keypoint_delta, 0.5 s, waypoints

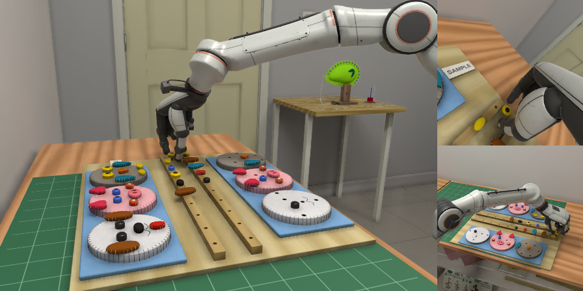R -125 286 982, -4 100 6, -61 -7 79, 22, tips 21 37 177, 21 97 178, 9 62 105, -14 57 94, -30 55 84. Base. Camera 321, 0 26 96, 100 -1 0

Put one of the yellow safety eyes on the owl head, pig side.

R500500500490499512509501488t500510500i501487500m500500500r500500500l500500500
